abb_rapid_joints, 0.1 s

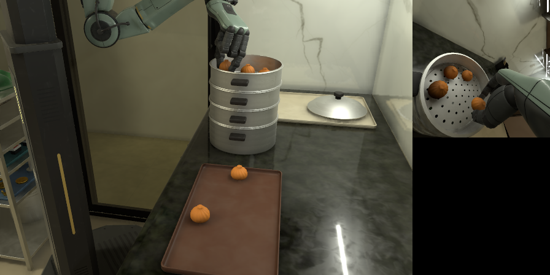R joints 28 -5 127 -39 -105 35, 332 -275 1058, -24 -2 -97, 10 -100 0, 16, tips 20 32 149, 20 81 150, 9 53 78, -14 51 69. Torso joints 830. Base. Camera -247 -1131 1336, 46 77 -44, 86 -52 0
MoveAbsJ [28.5,-4.6,126.8,-38.8,-105.4,34.9], vmax, fine, tool0;
g_MoveTo 16.0;
Set_thumb [20.3,32.1,148.6];
Set_index [20.4,80.9,150.3];
Set_middle [8.5,53.5,78.3];
Set_ring [-14.1,50.6,68.7];
Set_torso [830.0];
Set_base [0.0,0.0,0.0];

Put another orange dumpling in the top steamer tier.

MoveAbsJ [28.6,-6.1,123.9,-38.1,-101.7,37.8], vmax, fine, tool0;
g_MoveTo 1.3;
Set_thumb [20.8,37.8,147.6];
Set_index [21.2,74.9,149.1];
Set_ring [-14.1,50.6,68.6];
Set_base [0.0,0.1,0.0];
